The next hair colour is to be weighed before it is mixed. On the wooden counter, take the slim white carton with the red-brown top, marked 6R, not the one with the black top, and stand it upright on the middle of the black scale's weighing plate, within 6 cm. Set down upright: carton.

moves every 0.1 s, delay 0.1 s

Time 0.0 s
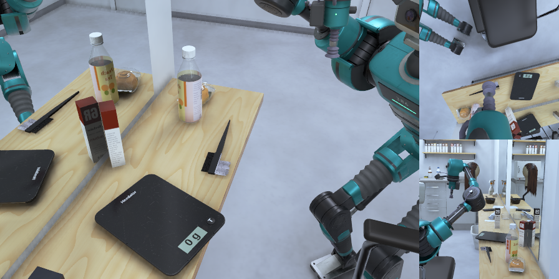C539 R554573399508599487468490406040e539565463

hold
R496502501498502498500
R490504503494504495500
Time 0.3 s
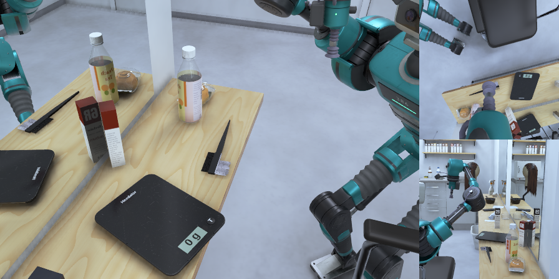C539 R553573399508599487467490406040e539565463

R485506506491505492500
R483508509488505490500
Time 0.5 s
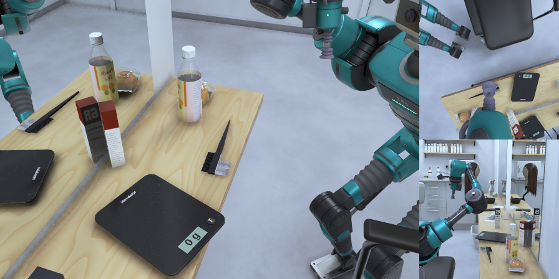C539 R551574400513597481463487408040e538567466

R484508510486504489500
R485508511486503488500
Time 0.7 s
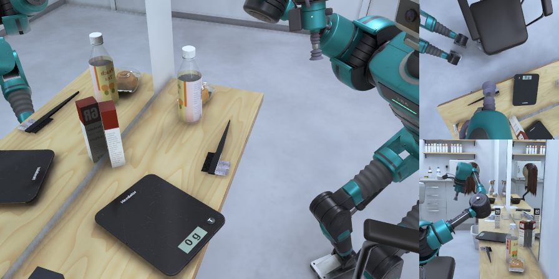C539 R546576402521592468458479412040e533574474

R487507511485502488500
R489506511485501489500
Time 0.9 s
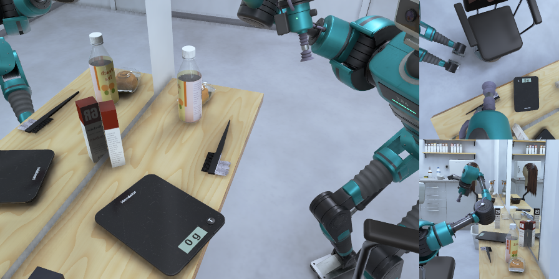C539 R544577404527588460455475414040e531578477

R491505511485500490500
R492505511484501490500
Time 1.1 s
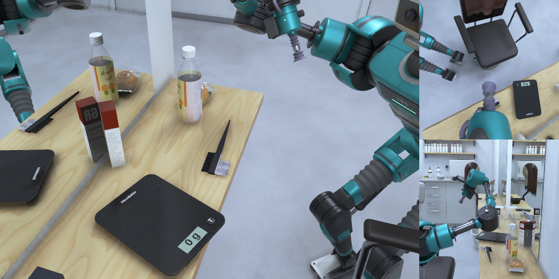C539 R541579407535578448451467419040e529587486

R492504511484502490500
R493502510484502490500e501525525
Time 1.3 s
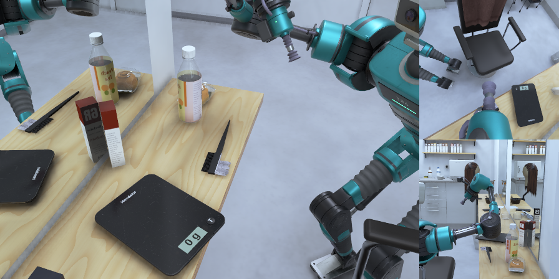C539 R539580410540567438447461424040e528594492

R494500508484503491500e503522524
R493500507484504491500e505521524
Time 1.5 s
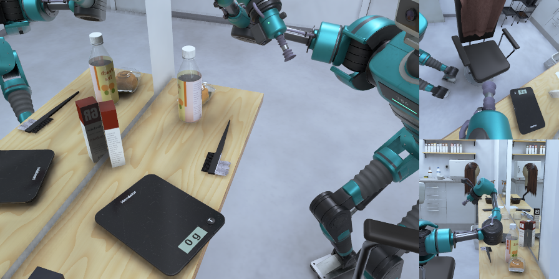C539 R538580411542559431444457429040e528596495

R492499506485506491500e505522520
R492498505486507491500e506521519
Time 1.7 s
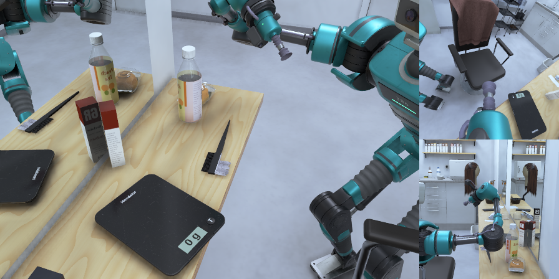C539 R536580413543544421437453439040e530603502

R491498503486508490500e507519518
R490497502487509490500
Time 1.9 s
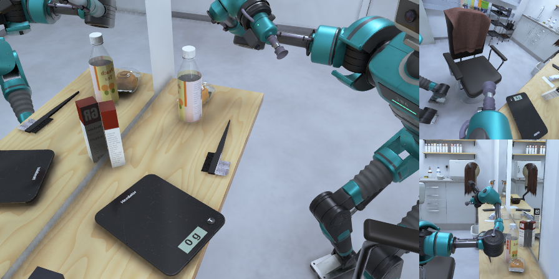C539 R535579414541535416431452446040e531606505

R489497500488510489500
R487497499489510489500
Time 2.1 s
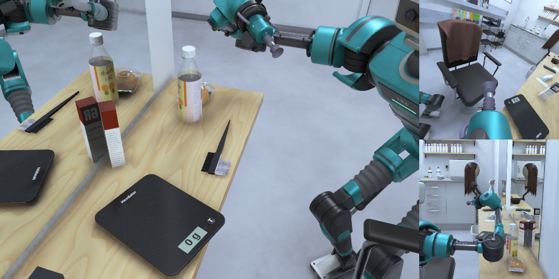C539 R532578414537524410424452456040e532609508

R486498498490511489500
R486498496491511488500
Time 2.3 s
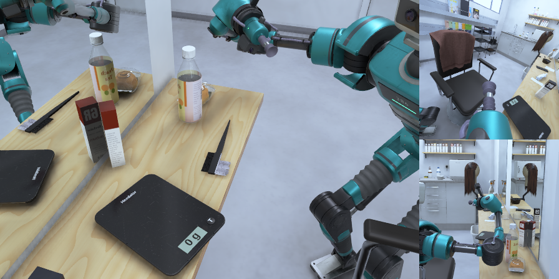C539 R529578414531513406417456466040e534612510

R485498496492511487500
R483498496492511487500
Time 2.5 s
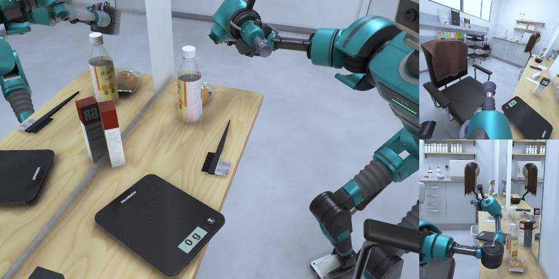C539 R525577413522502402409465479040e535616512

R483499495492511487500
R482500495492511487500
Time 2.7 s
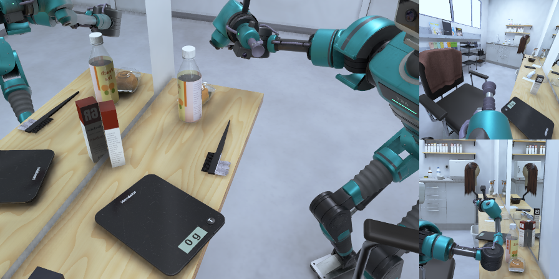C539 R521577412514494401404473488040e536618513

R482500495493511486500
R482501495493511486500
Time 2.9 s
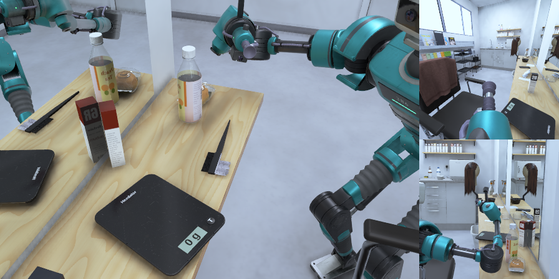C539 R518577411507489401402480496040e536619513

R481502495493511487500
R480502496493511487500
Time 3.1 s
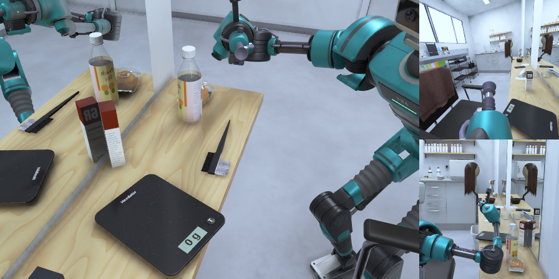C539 R513577410494483402400494507040e536620512

R480502496492512487500
R479503497492512487500
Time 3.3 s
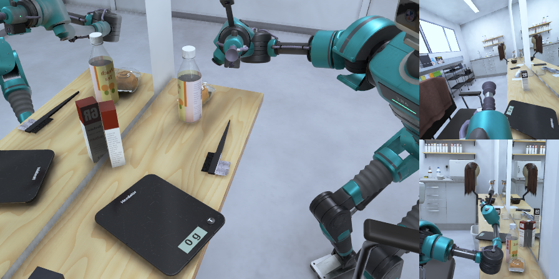C539 R508578409484478404401504516040e536621512

R478504499493513488500
R477505500493514489500
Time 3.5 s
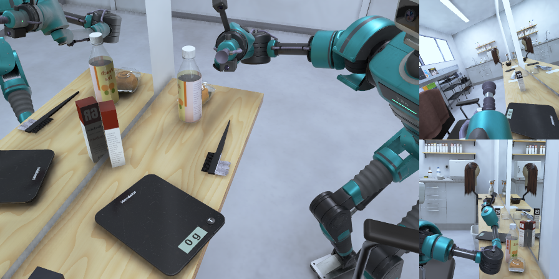C539 R504578408475475406403513522040e536621512

R475507502494515491500
R472509505495516492500
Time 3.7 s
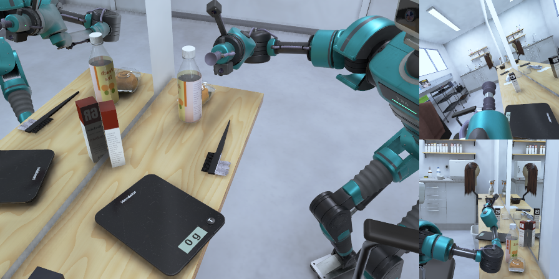C539 R499580408463473411408522532040e535620511

R471511508496517493500e499498499
R470514509498517493500
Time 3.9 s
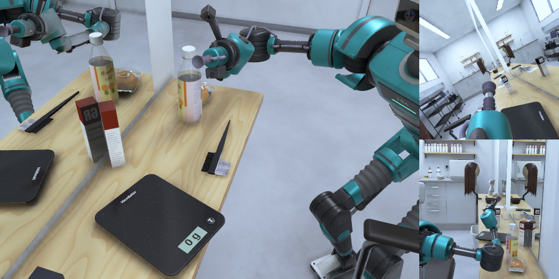C539 R493582410451472418414528542040e535618511

R470519510499518493500
R470521512500518494500
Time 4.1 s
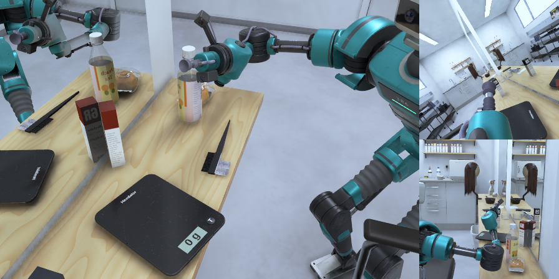C539 R486585412439474425422533552040e535618511

R471524512501518493500
R473527511501518492500
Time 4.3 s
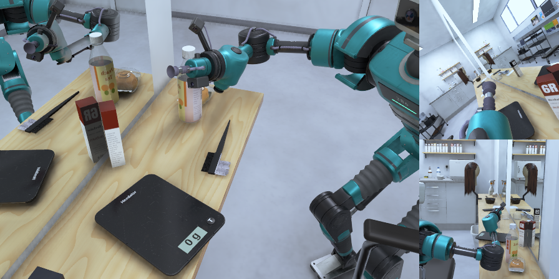C539 R479590415428477434431537563040e534619510

R475530511501517492500
R477533510501517491500
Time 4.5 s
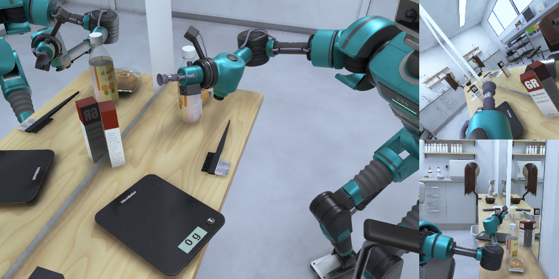C539 R473597417419483444443540571040e534619508

R480535509501517491500
R482537509501516491500
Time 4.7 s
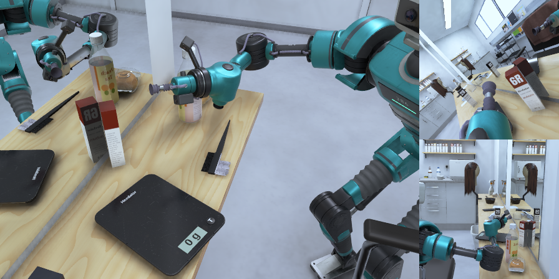C539 R468604419411489455455543578040e533621506

R486533507500514492500
R492526505500511493500
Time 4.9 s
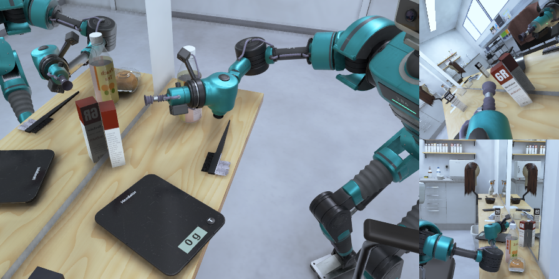C539 R465612422406495466468545583040e533624504

R496515503500506496500e498501495
hold
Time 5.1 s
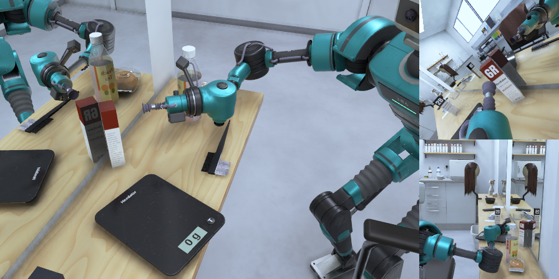C539 R463618422404500473476547585040e532626501

hold
hold
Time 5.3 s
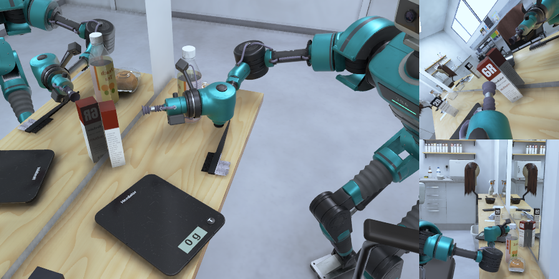C539 R463618423404500473476547585040e532626501

R499500499500500500460
R491500497
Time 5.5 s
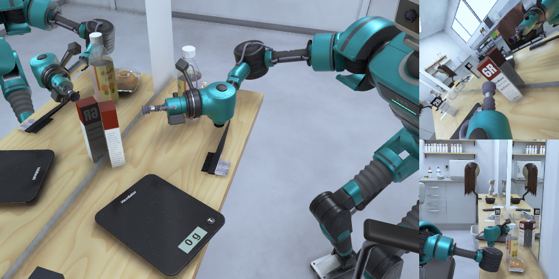C539 R463618422404500474476547585040e532626501

R482499494
R479499494500501500500
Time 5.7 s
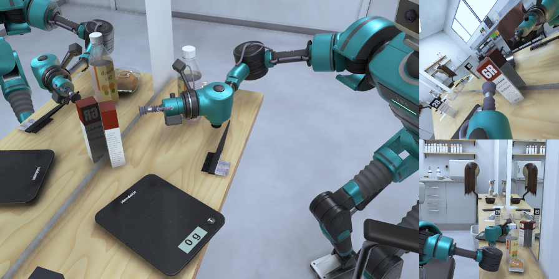C539 R460618422404500474477547585000e532626500

R480499494
R482499494
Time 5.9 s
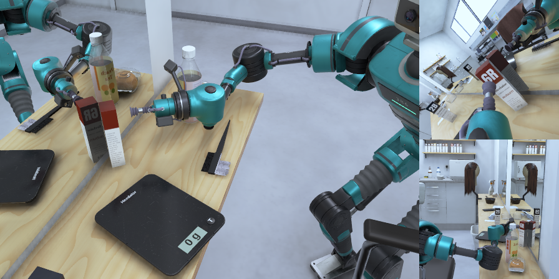C539 R455618420403500474477547586000e530626496

R485499496
R489500497
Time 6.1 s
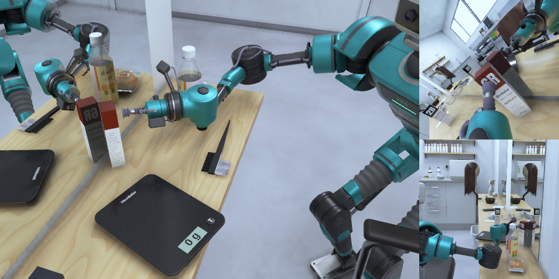C539 R451617419403500474477547586000e529625492

R493500498
R496500499
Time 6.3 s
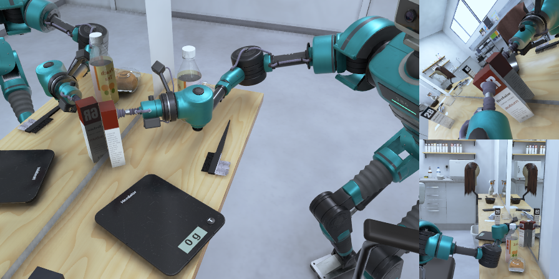C539 R449617418403500474477547585000e529625491

hold
hold
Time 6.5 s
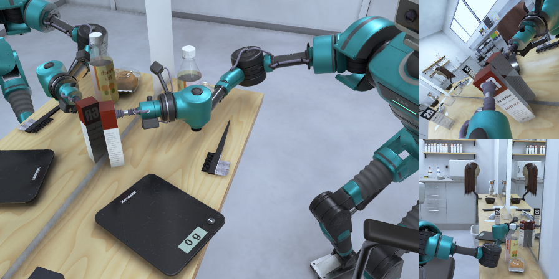C539 R449617418403500474477547585000e529625491

R500493500
R501485499
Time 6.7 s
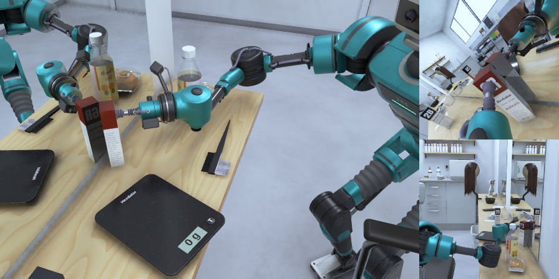C539 R449617418403500474477547586000e529625491

R504477494500501500500
R508473486500503500500
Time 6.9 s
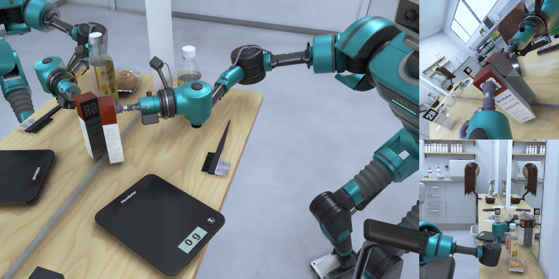C539 R449611417403500475478547586000e528623490

R515474474500506500500
R521478464500509500500e495489462
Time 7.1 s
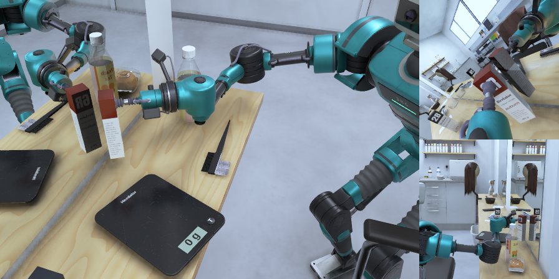C539 R452606412402500479481547587000e527621484

R525485458500510500500e498492454
R527492455500510500500e502495448
